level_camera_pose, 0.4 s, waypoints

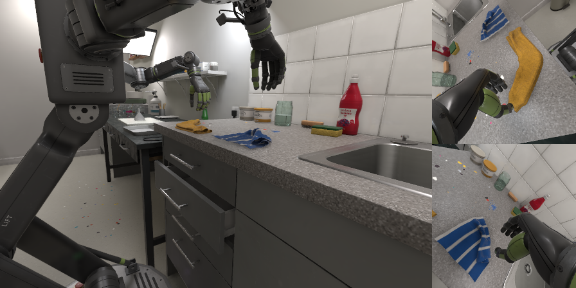R 132 -29 659, 0 100 0, 63 0 78, 38, tips 15 20 124, 21 74 125, 4 73 126, -12 74 122, -28 76 109. L -97 57 1049, -16 97 19, -63 -24 74, 38, tips 15 -20 125, 21 -73 126, 4 -73 125, -13 -74 121, -27 -76 109. Base. Camera 1052, 0 22 97, 100 -2 0
R533493415500600500563500578038t500500500i500500500m500500500r500500500l500500500 L476514512484597519437476574038t500500500i500500500m500500500r500500500l500500500 B500500500

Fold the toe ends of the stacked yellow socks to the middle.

R534492414501600500562499579038t500499500i500500501m500499500 L474516513496599513472487595038l500501500
